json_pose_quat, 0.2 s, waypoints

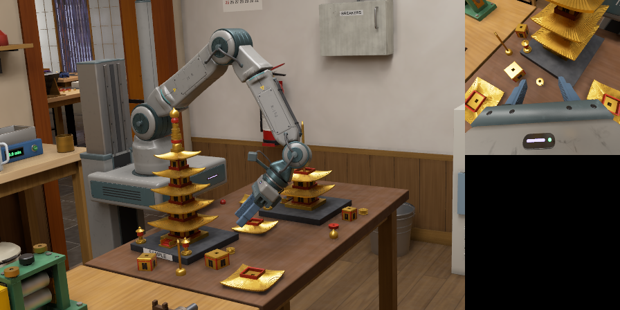R 454 -127 95, -56 -42 -71, -60 80 0, 65. Base. Camera 1372 -1443 631, -56 80 -22, 82 57 -6
{"arm": {"position": [0.454, -0.127, 0.095], "rotation": [0.362, 0.292, -0.877, 0.121], "gripper": 0.065}, "base": [0.000, 0.000, 0.000]}

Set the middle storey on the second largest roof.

{"arm": {"position": [0.455, -0.206, 0.075], "rotation": [0.312, 0.528, -0.760, 0.216]}}
